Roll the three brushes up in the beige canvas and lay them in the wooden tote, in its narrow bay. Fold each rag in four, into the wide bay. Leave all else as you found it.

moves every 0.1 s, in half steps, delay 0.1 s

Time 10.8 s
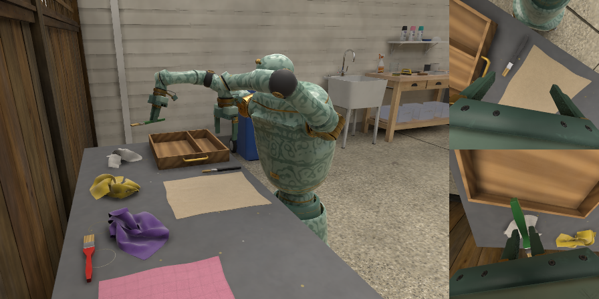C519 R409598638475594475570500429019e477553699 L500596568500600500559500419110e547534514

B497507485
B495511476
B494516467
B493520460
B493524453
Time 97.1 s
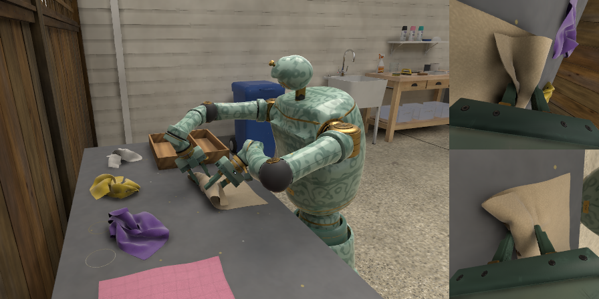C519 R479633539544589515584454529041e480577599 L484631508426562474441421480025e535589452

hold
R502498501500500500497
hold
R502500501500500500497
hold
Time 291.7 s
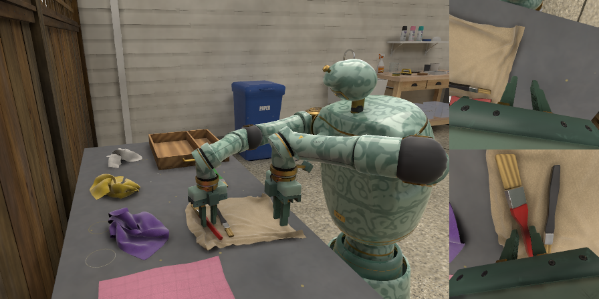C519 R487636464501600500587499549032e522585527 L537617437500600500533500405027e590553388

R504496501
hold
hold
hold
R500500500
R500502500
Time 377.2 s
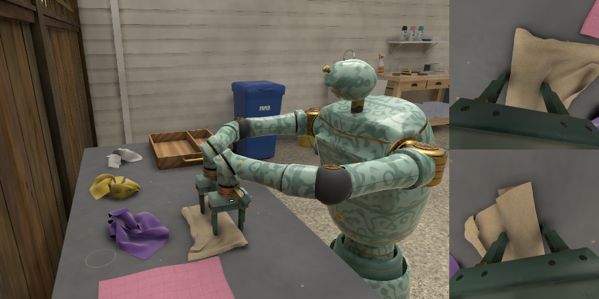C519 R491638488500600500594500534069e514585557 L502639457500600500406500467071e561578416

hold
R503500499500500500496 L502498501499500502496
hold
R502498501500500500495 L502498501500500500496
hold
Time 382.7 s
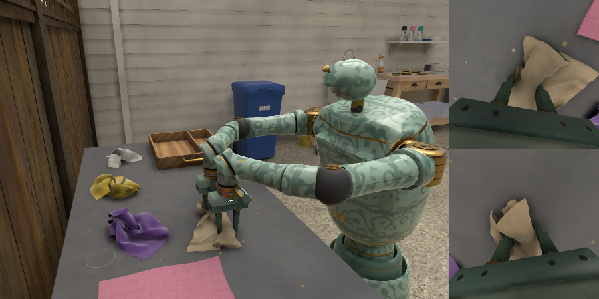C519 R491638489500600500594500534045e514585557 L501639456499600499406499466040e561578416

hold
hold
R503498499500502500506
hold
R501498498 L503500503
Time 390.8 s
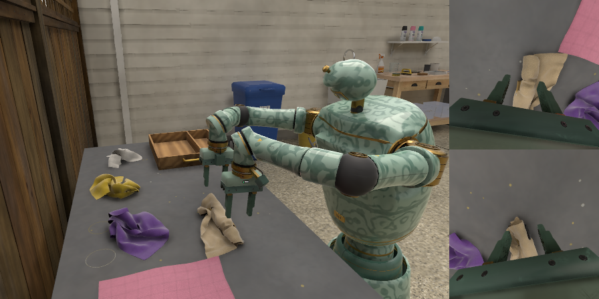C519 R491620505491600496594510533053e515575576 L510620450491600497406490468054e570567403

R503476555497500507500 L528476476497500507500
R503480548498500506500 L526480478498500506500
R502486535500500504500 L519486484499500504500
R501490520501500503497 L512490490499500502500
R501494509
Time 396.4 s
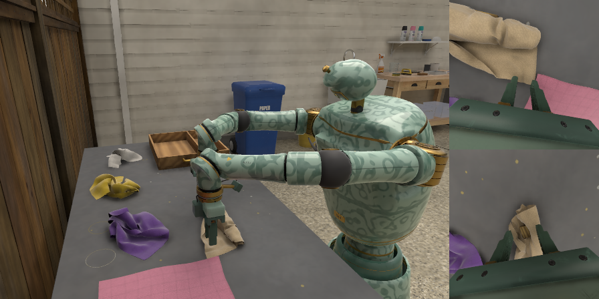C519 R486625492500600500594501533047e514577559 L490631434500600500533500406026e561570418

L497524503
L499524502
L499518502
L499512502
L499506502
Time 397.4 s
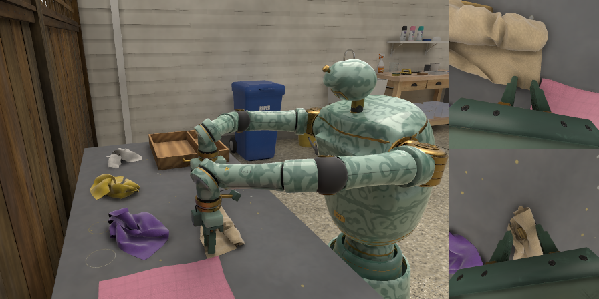C519 R486625492500600500594501533047e514577559 L489638434500600500533500406026e560574420

L503504499
L503504499
L500504500
L500504500
L502504501
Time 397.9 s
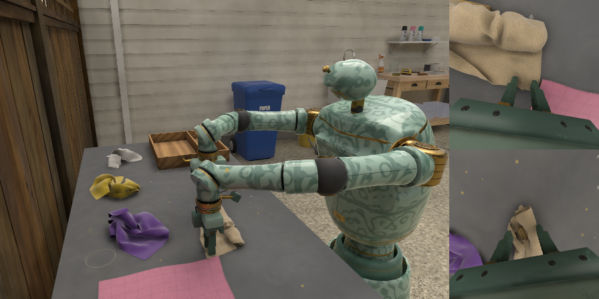C519 R486625492500600500594501533047e514577559 L489639434500600500533500406026e560575420

L502506501
hold
hold
L502506501500500500494
L501504503
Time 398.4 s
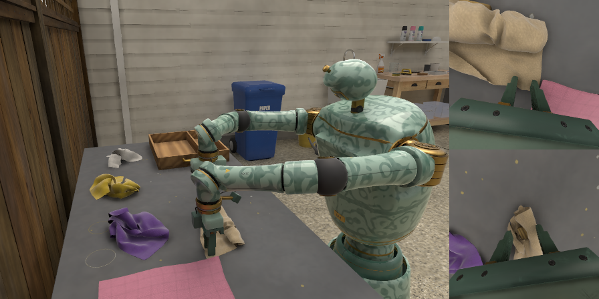C519 R486625492499600500594501533047e514577559 L489639434500600500533500406026e560575420

L501504503500500500497
hold
L501504503500500500494
L500504504
L499506504501500498496
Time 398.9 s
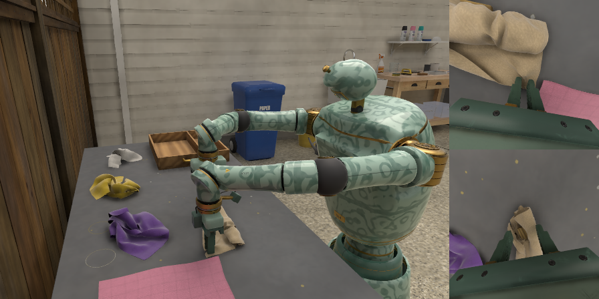C519 R486625492500600500594501533047e514577559 L489639435500600500533500406012e560575420

L500504504
L500504504500500500497
L500506504
L499506504
L499504504
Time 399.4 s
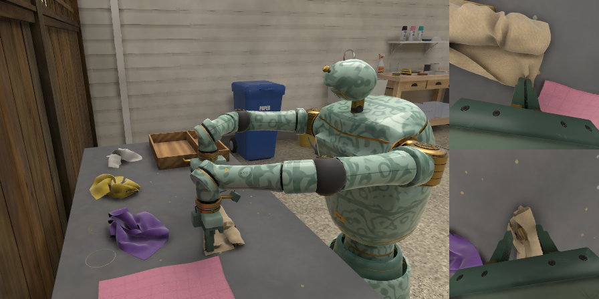C519 R486625492499600500594501533047e514577559 L489639435500600500533500406002e559575421

L501504503500500500497
hold
hold
L500504500500500500504
L500498500
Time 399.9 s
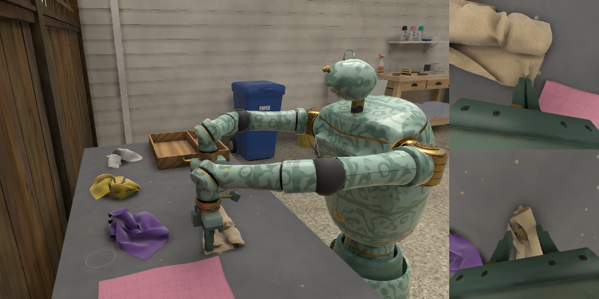C519 R486625492499600500594501533047e514577559 L489639436500600499533500406002e559575421

hold
L502496501
L504488501
L504478501
L504468501
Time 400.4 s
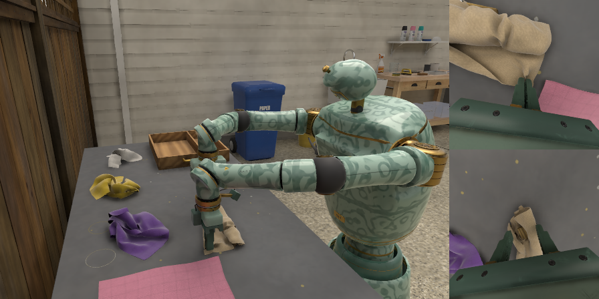C519 R486625492500600500594501533047e514577559 L489638436500600499533500406002e559575421

L506464502501500503500
L512460502
L516458504499500504500
L518456504498500506500
L517456506498500506500
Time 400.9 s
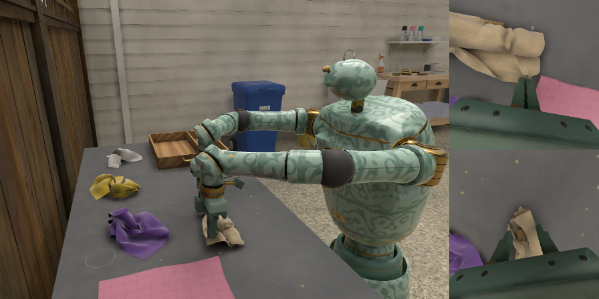C519 R486625492500600500594501533047e514577559 L492627437496600499533500406002e562567416

L519458505498500506500
L523458507498500506500
L527462508499500508500
L529466509499500508500
L535470509496500509500
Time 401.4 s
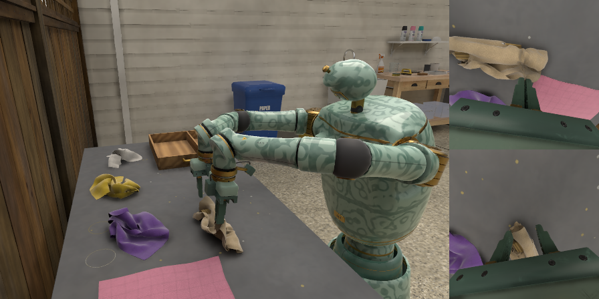C519 R486625492500600500594501533047e514577559 L497617439489599497533500406002e568559409

L539472510496500509500e528462476
L539476510496500509500e528470476
L539480510497500507500e527474478
L539486510497500507500
L543494512497502507500
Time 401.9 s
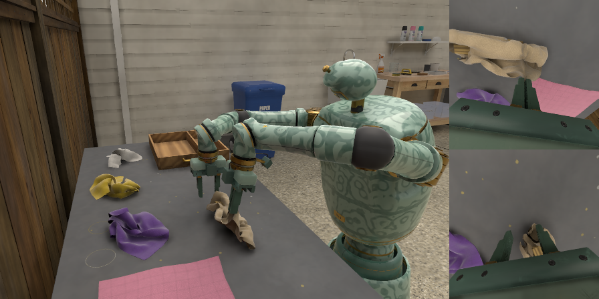C519 R486625492500600500594501533047e514577559 L506612441482598494533500406002e574552404

L543502510497502507500
L543510510498500506500
L543512512500500506500
L543514512500500506500
L541514511498500506500
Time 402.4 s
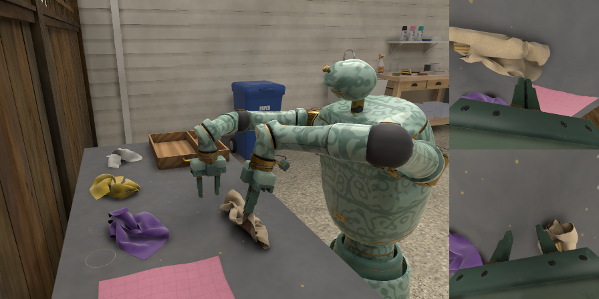C519 R486625492500600500594501533047e514577559 L518614445474596492533501405002e581549398

L539516510498500506500
L538522512499500504500
L537528510499500502500
L533530508
L531532508
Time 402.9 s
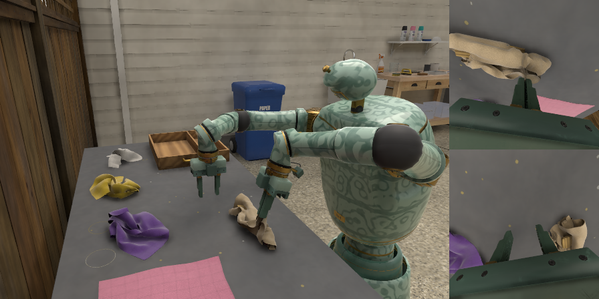C519 R486625492500600500594501533047e514577559 L527621447471595490533500406002e583550396

L531536508
L531536508
L529532507
L525528507
L518520504
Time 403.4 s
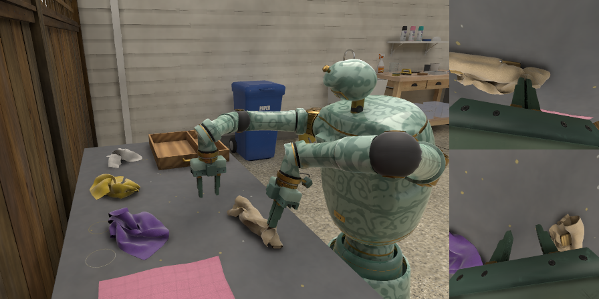C519 R486625492500600500594501533047e514577559 L534629449471595490533500406002e582552395

L512512502
hold
L504502501
hold
hold
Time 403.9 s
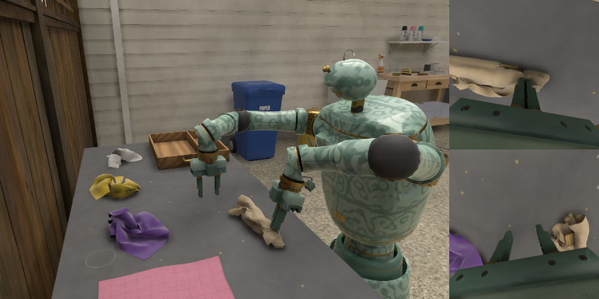C519 R486625492500600500594501533047e514577559 L536631450471595490533500406002e582554395

hold
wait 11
R502498505 L500496500
R503498510498500499500 L496492500499500502500
R503496516 L491486501
R504494523496500499500 L487480499499500502500
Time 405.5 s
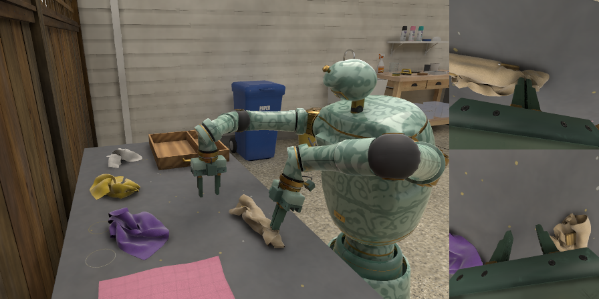C519 R486625493500600499594501533047e514577560 L535630450471595490533500406002e582553395

R506492530496500499500 L484474498499500502500
R506492534496500499500 L479470499
R506492536495500496500 L479468499499500504500
R506492536495500496500 L479468499
R506492536494500498500 L479468499
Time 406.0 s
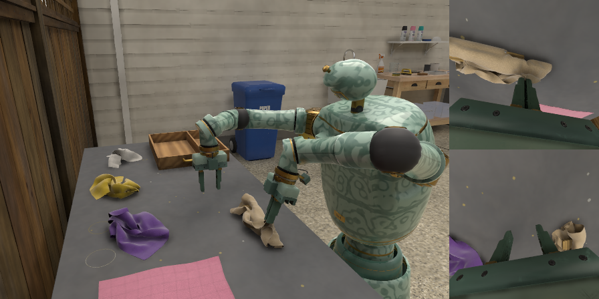C519 R487623502502600495594500533047e514577572 L530623449469594489533500405002e583550396

R506492534496500499500 L478468500499500502500
R505494532496500499500 L480470501499500504500
R504494529494500498500 L481468504498498506500
R505494526493500497500 L483466506498500506500
R504494523493500497500 L483466511498500506500
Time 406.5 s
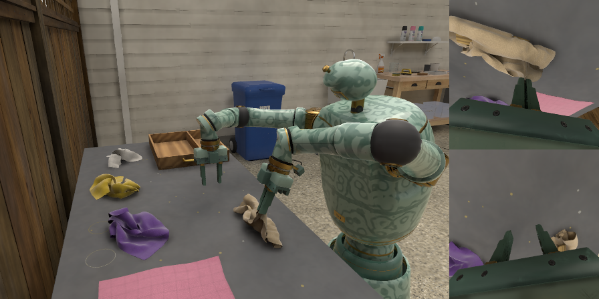C519 R488622509503600491594500533047e515578580 L525616449467594488533500406002e583547398

R503494520493500497500 L483468511498500506500
R501494520493500497500 L483466511498500506500
R503494520493500497500 L485466511498500506500
R503494520493500497500 L485466511498500506500
R503494520493500497500 L483466511500500506500
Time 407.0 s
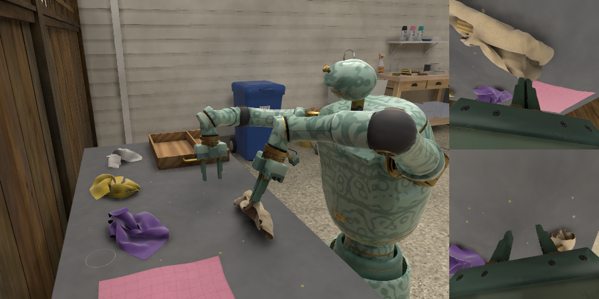C519 R489621515505599484594500533047e518579587 L520608452463592487533500406002e582542401

R503494520493500497500 L483464511500500506500
R504494519493500497500 L485466511498500506500
R504494519494500498500 L485466511498500506500
R504496519494500498500 L485464511498500506500
R503496516494500498500 L487464512498500506500
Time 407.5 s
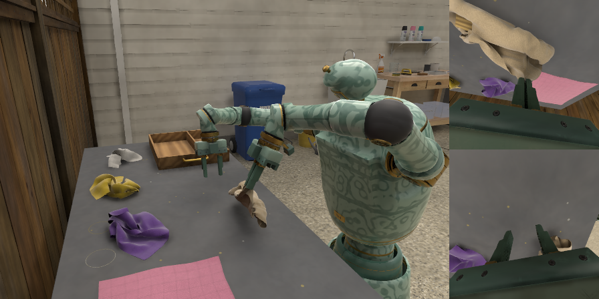C519 R489619520508597478594500533047e520580594 L516599454458590485533500406002e581539405

R504498512494500498500 L489464511497500507500
R503498510494500498500 L489464511497500507500
R503498510 L492464510497500507500
R503498510496500499500 L492464510498500506500
R503498510496500499500 L491462512500500506500
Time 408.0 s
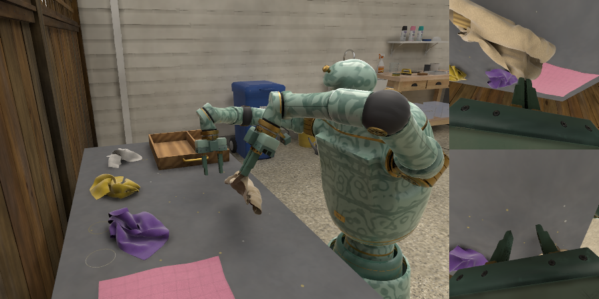C519 R490619523510596473594500533047e522582598 L512589457453586483533500406002e582534410

R503498510496500499500 L491462512499500508500
R503498508496500499500 L492462510497500507500
R503498508496500499500 L492462510497500507500
R503498508496500499500 L494466511498500506500
R502500507496500499500 L495472509498500506500
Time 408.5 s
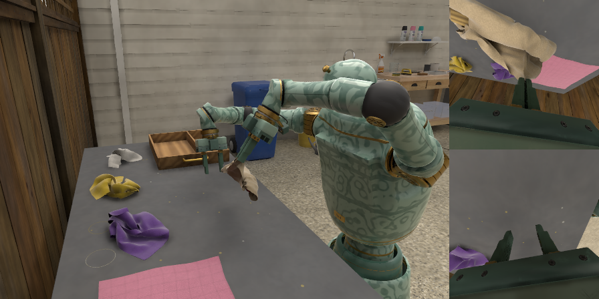C519 R490619525511595470594500533047e523582601 L510580460448584482533500406002e583531413

R502498505 L495478507
R501498503498500499500 L499486504499500504500
hold
L502498501
L500498500
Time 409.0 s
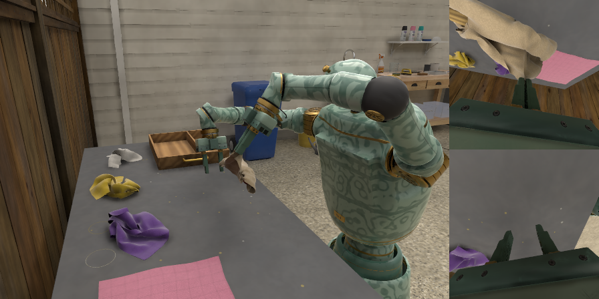C519 R490619526512594468594499533047e524583602 L509576461445581481533500406002e583529415

hold
hold
hold
hold
hold
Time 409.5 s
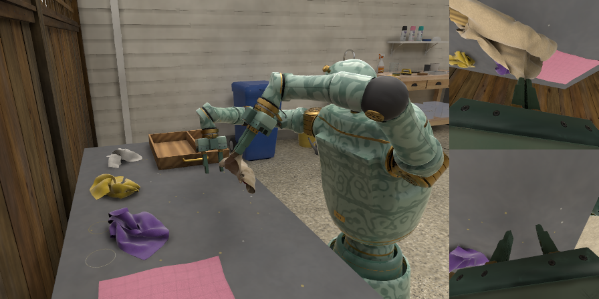C519 R490619526512594468594499533047e524583602 L508576461445582481533500406002e583529415

hold
hold
hold
hold
hold
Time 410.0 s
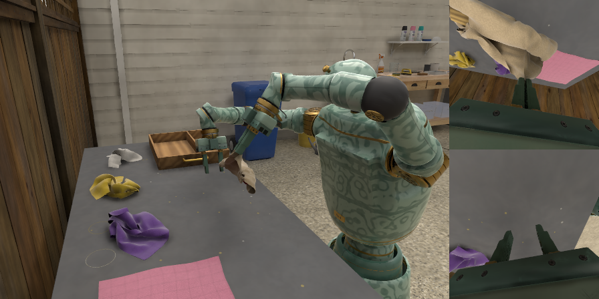C519 R490619526512594468594499533047e524583602 L508576461445582481533500406002e583529415

hold
hold
hold
hold
hold
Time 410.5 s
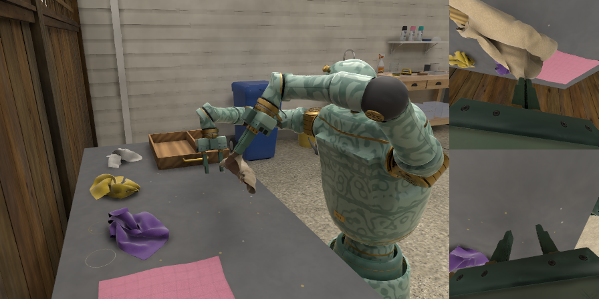C519 R490619526512594468594499533047e524583602 L508576461445582481533500406002e583529415

hold
hold
hold
hold
hold
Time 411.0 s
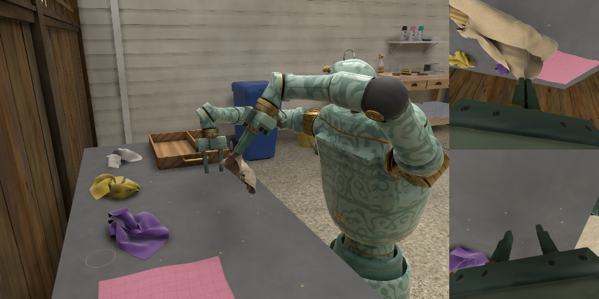C519 R490619526512594468594499533047e524583602 L508576461445582481533500406002e583529415

hold
hold
hold
hold
hold
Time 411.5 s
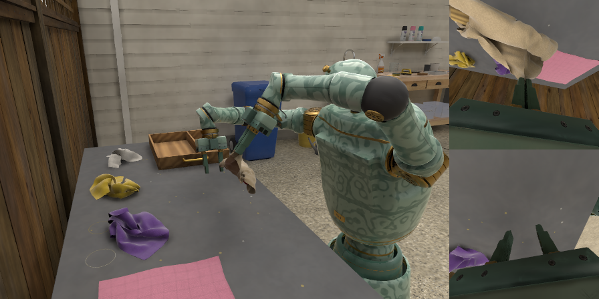C519 R490619526512594468594499533047e524583602 L508576461445582481533500406002e583529415

hold
hold
hold
hold
hold
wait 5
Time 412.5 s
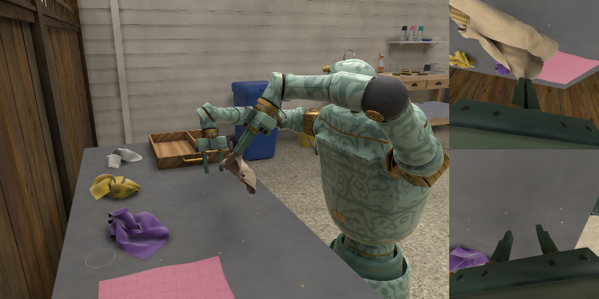C519 R490619526512594468594499533047e524583602 L508576461445582481533500406002e583529415

hold
hold
hold
hold
hold
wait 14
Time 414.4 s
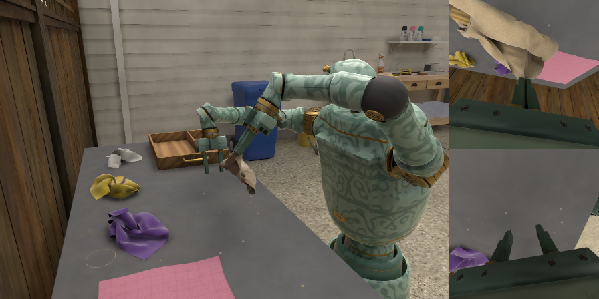C519 R490619526512594468594499533047e524583602 L508576461445582481533500406002e583529415

hold
hold
hold
hold
hold
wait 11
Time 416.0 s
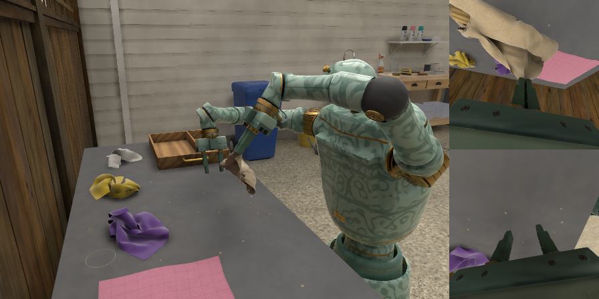C519 R490619526512594468594499533047e524583602 L508576461445582481533500406002e583529415

hold
hold
hold
hold
hold
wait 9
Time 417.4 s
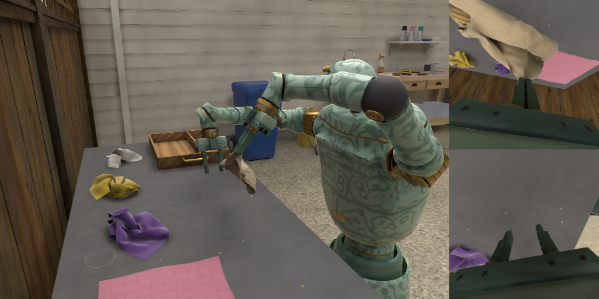C519 R490619526512594468594499533047e524583602 L508576461445582481533500406002e583529415

hold
hold
hold
hold
hold
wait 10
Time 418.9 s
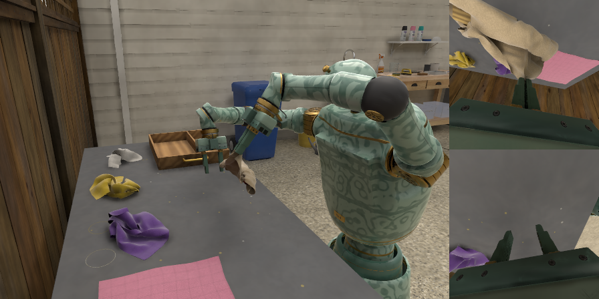C519 R490619526512594468594499533047e524583602 L508576461445582481533500406002e583529415

hold
hold
hold
hold
hold
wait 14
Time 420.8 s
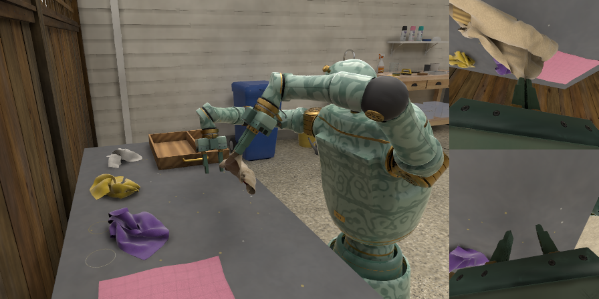C519 R490619526512594468594499533047e524583602 L508576461445582481533500406002e583529415

hold
hold
hold
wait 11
R504492500500502504497
R509484499500502506500
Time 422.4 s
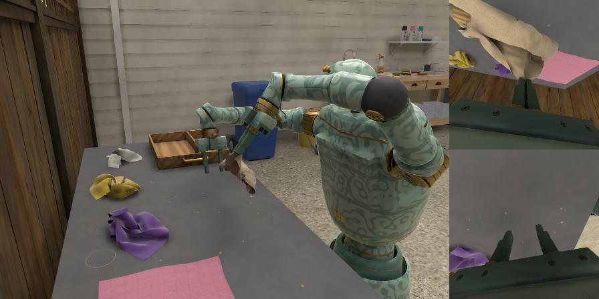C519 R490619526512594468594499533047e524583602 L508576461445582481533500406002e583529415

R515470499502504511500
R520458499503508516500
R525448497503510520500
R527442495505510521500
R529440492504510523500
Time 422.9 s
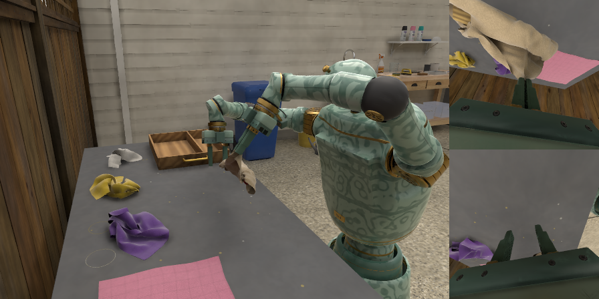C519 R494611526499595469595510528044e526579605 L508576461445582481533500406002e583529415

R529444485502508522497
R531450475501508520500
R532458465502508518500
R532466454502508518500
R532472448500508517500
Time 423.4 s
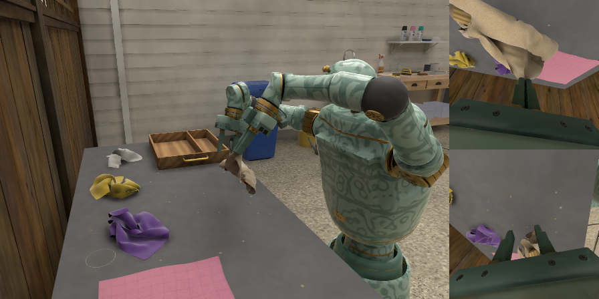C519 R501598521478593472594528520041e526570604 L508576461445582481533500406002e583529415

R532474444498508516500
R531474446498506516500
R527478450499506515500
R523486457499504513500
R512500468499504508500
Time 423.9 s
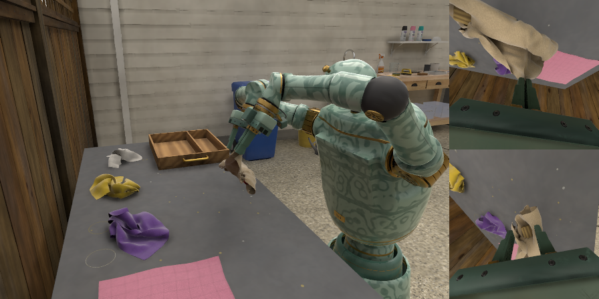C519 R509591508462589474589543513041e521561591 L508576461445582481533500406002e583529415

R502512477499502504500
R495518485499500502500
R493520491
R493516495
R496508499
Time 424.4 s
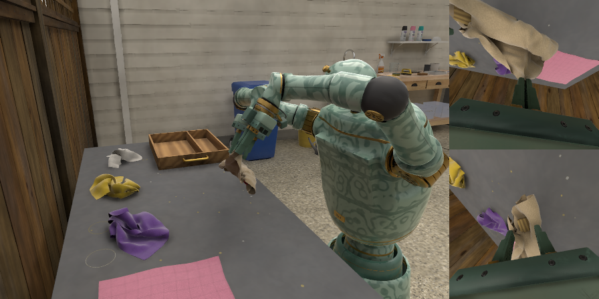C519 R510594502458587474588547512041e519561586 L508576461445582481533500406002e583529415

R498504499
hold
hold
hold
hold
R502498501
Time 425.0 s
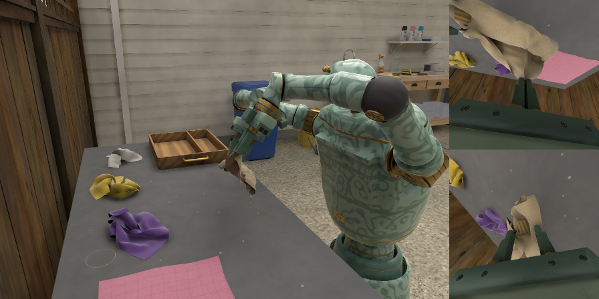C519 R509595501458587474588547512041e519562585 L508576461445582481533500406002e583529415

hold
hold
hold
hold
hold
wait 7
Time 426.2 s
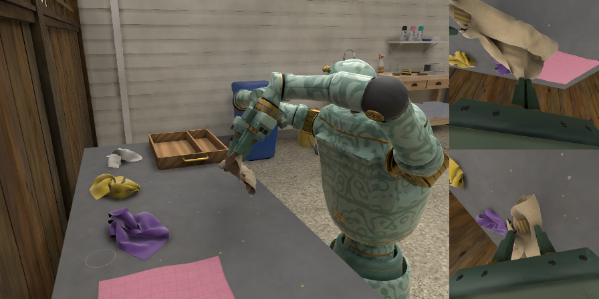C519 R509595501458587474588547512041e519562585 L508576461445582481533500406002e583529415

hold
hold
hold
hold
hold
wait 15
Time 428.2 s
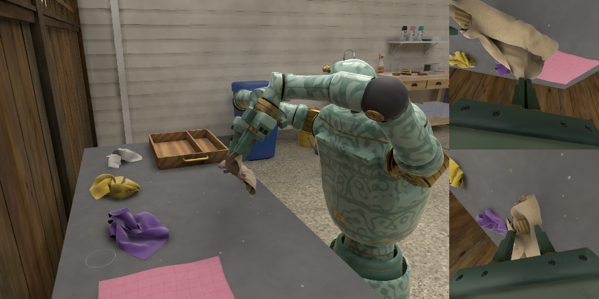C519 R509595501458587474588547512041e519562585 L508576461445582481533500406002e583529415

hold
hold
hold
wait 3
R497498501
R491496501500500500497
